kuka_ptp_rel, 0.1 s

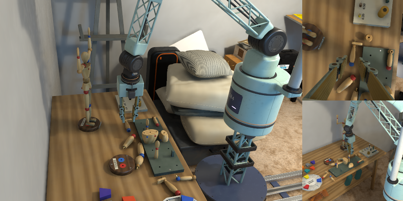R joints -1 52 113 -25 18 118, 733 -33 84, -1 -13 -99, -100 5 1, 41. Torso joints 229. Camera 1000 1130 889, -27 -82 -50, -96 28 7

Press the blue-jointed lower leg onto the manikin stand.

PTP_REL {A1 0.01, A2 0.02, A3 -0.03, A4 0.04, A5 0.01, A6 -0.05}
